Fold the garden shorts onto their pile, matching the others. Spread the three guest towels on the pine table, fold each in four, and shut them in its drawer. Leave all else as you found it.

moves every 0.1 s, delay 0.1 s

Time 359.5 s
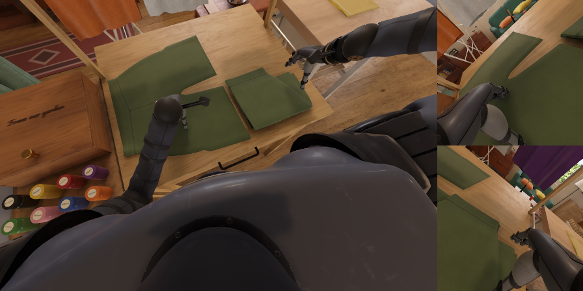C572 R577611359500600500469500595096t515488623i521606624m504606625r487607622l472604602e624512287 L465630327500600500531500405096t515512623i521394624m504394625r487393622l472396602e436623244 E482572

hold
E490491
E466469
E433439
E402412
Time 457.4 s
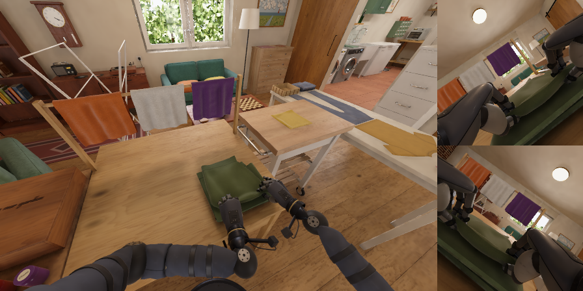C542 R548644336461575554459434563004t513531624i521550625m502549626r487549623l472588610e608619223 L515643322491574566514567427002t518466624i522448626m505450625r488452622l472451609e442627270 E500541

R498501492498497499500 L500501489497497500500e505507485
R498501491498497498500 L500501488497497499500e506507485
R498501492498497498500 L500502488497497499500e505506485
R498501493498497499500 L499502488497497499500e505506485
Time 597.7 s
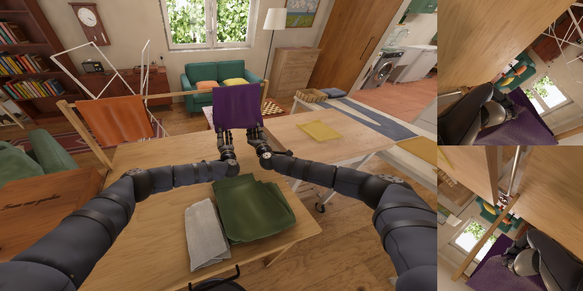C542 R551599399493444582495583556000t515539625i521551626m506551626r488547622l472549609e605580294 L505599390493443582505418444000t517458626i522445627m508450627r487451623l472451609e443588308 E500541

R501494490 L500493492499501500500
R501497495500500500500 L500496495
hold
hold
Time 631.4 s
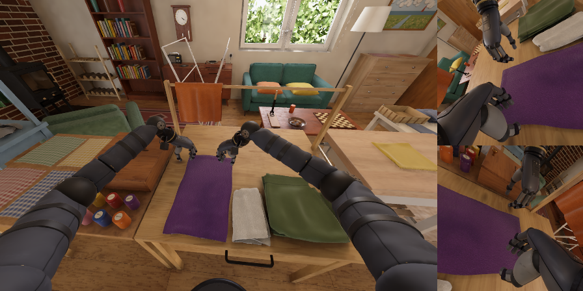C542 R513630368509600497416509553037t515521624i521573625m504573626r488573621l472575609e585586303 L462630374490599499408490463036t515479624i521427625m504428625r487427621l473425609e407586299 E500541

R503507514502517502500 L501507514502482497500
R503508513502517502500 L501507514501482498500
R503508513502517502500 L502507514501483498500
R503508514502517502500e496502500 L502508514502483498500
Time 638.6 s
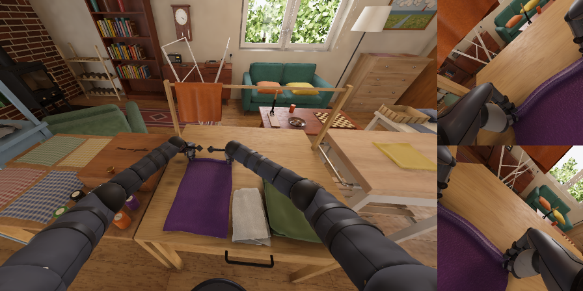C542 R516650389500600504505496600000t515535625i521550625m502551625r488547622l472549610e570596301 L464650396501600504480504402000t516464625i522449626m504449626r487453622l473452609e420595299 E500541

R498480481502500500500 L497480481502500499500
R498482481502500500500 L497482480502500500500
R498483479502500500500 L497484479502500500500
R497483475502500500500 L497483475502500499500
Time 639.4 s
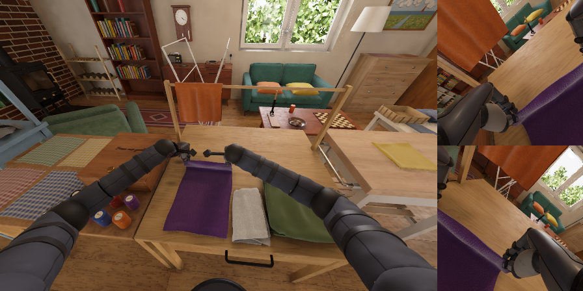C542 R514634368500599512506488599000t515536625i521550625m502551625r488547622l472549610e583599296 L461634375503599512481513403000t516464625i522449626m504449626r487453622l473452609e399597285 E500541

R495489464503500499500 L496488464502500500500
R495493464503500500500 L495493464502500499500
R495496465503500500500 L495497465503500499500e479497477
R496500465503500500500 L495501465503500499500
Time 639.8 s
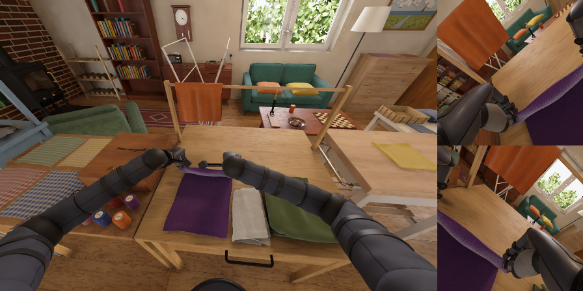C542 R511629352501598518505482598000t515536625i521550626m502551625r488547622l472549610e586602292 L459629359503598517481517403000t516464625i522449626m504449626r487453622l473452609e389597275 E500541

R496505464503500499500 L496504464503500499500
R495508464504500499500e501510491 L496507463504500499500
R494509464504500500500 L495509464504500500500
R495510464503500500500 L495511465504500500500
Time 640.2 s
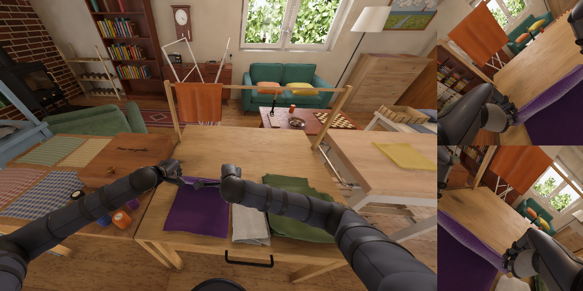C542 R509631336501597524505476597000t515536625i521550626m502551625r488547622l472549610e586607288 L457631343505597523482524405000t516464625i522449626m504449626r487453622l473452609e381597263 E500541

R495511466503500500500 L496512466503500499500
R496512469504500499500 L496512469503500499500
R496512472504500499500e498510491 L497512473504500499500
R497512476503500500500 L498512476503501499500
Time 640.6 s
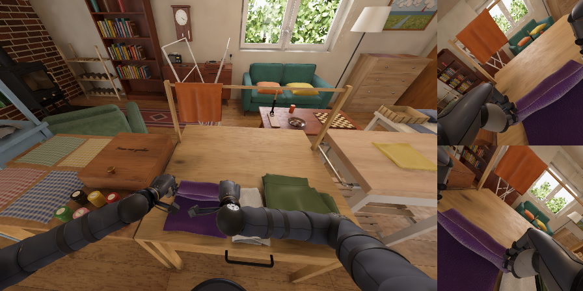C542 R507636324502596529505471596000t515536625i521550626m502551625r488547622l472549610e585612283 L455636330505596528482528406000t516464625i522449626m504449626r487453622l473452609e377596254 E500541

R498511480503500500500 L497512479502500500500
R498512481 L498512481502500500500
R498512482502500500500 L498512482502500500500
R498512484 L498512484502500500500
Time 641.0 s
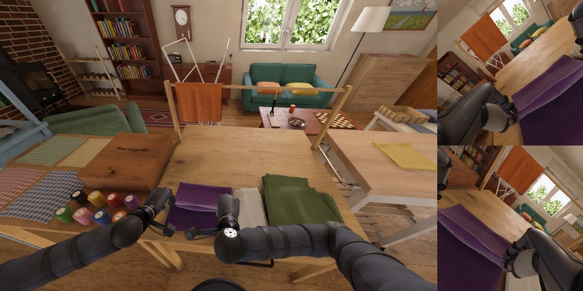C542 R506641313502594533505467594000t515536625i521550626m502551625r488547622l472549610e584617278 L454641320506594532482533407000t516463625i522449626m504448626r487453622l473452609e374595243 E500541

R498513485502500500500 L498513485502500499500e498498489
R498514487 L498514487502500499500e498498491
R499513489502500500500 L499513489502500500500
R500511492e500502497 L500510492
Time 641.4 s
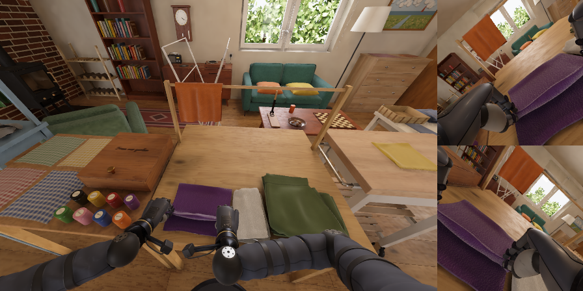C542 R505647307502593536505464593000t515536625i521550626m502551625r488547622l472549610e583620274 L453647314507593536482536409000t516463625i522449626m504448626r487453622l473452609e374595239 E500541

R500508495501500499500 L500508495501500500500
R500504499
hold
hold
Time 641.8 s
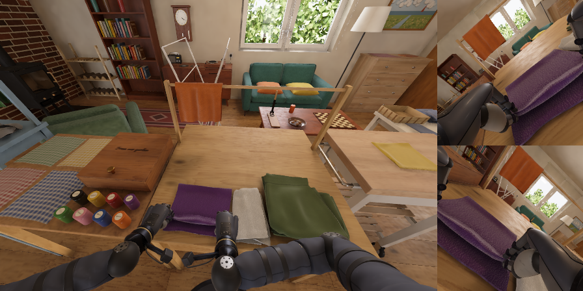C542 R505650305503593537505463593000t515536625i521550626m502551625r488547622l472549610e583620274 L453650312507593537482537409000t516463625i522449626m504448626r487453622l473452609e374595237 E500541

Rr500501500 Lt504462481i496523489m500511494l499499500
Rt503525489i499492496m502499498r499510502l497508502 Lt502476489i498510495m500501497r499491502l497492502
Rt500495499i500515502m500517501r498524502l497524502 Lt500504499i499487501m500486500r498477502l497475503
Rt500475499i500530500m500529500r499531501l499533500 Lt499526500i500471500m500474500r498465501l500467501
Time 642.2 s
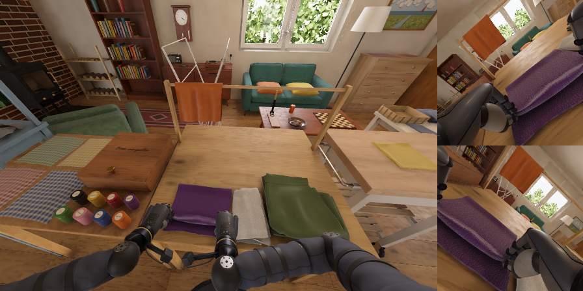C542 R505650305503593537505463593002t515538624i522554626m503555625r487556623l470558611e583620274 L453650312507593537482537409002t516462624i522446626m503444625r486444623l470442611e374595237 E500541

Rt500469500i499531499m501530500r500524499 Lt499532500i499470499m501470500r500472499
Rt500475500i499521498m502519499r502512498 Lt500526500m501479499r502485498l502488498
Rt500490500i500509499r501509498l502507498 Lt500510499r502494498l502494498
Rt500498500 Lt500501500m500498500l501495498
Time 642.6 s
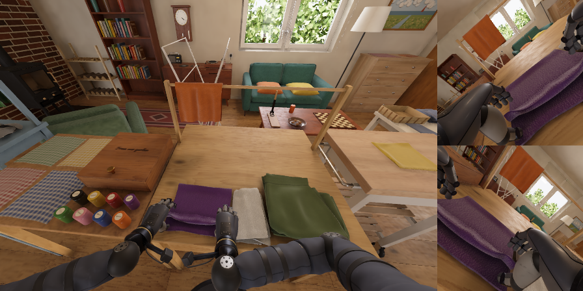C542 R505650305503593537505463593060t515509624i521584625m504584625r488580622l471584610e583620274 L453650312507593537482537409061t515492624i521416625m504416625r487417622l472417610e374595237 E500541

hold
Rt500501500r500501500
hold
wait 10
R500498500499499501500 L500499500499500500500
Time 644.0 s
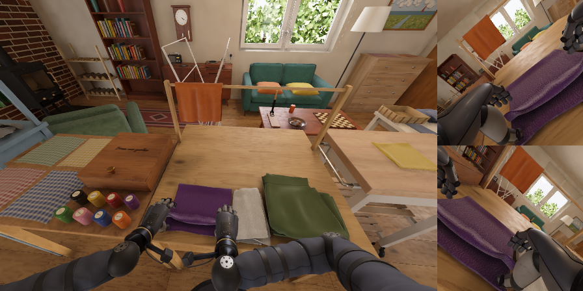C542 R505650305503593537505463593060t515509624i521584626m504585625r488585621l472587609e583620274 L453650312507593537482537409060t515491625i521416625m504416626r487415621l472413609e374595237 E500541

R500496500497499501500 L500497500497500500500
R500496501497500500500 L500495501497501501500
R500496501497500500500 L501495501497501501500
R500495501496498500500 L501495501496502501500
